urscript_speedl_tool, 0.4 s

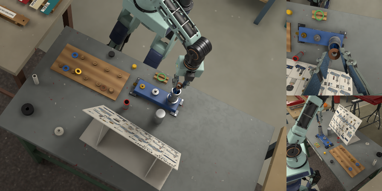R 314 1270 627, -2 100 0, 100 2 -1, 31. Base. Camera 1495, 11 91 40, 99 -12 0

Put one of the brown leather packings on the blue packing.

speedl(in_tool([-0.002, 0.002, 0.082, 0.00, 0.01, -0.02]), a=5)
rq_move(215)
set_base([0.000, 0.000, 0.000])
